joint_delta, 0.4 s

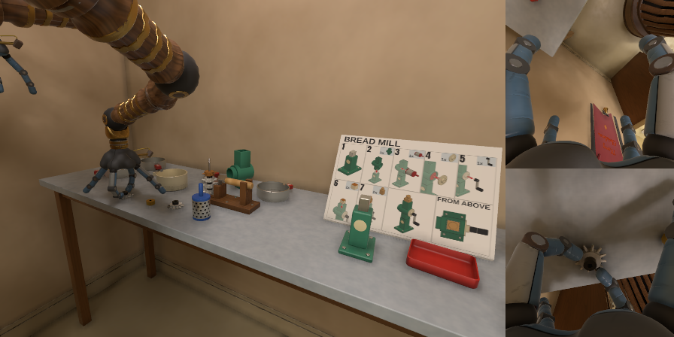R joints -20 76 -103 67 82 -73 -126, 519 343 14, 0 0 -100, -81 -59 0, 38, tips 0 -29 163, 145 0 158, 0 29 163, -142 0 161. L joints 8 98 77 122 -104 -97 -41, 279 678 389, 0 0 -100, 0 -100 0, 195, tips 0 110 179, 110 0 179, 0 -110 179, -110 0 179. Torso joints 404. Camera 77 -555 365, 79 55 -26, 58 -82 3

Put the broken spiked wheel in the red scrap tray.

R506510508515502488506501t500500500i501500499m500500500r496500496
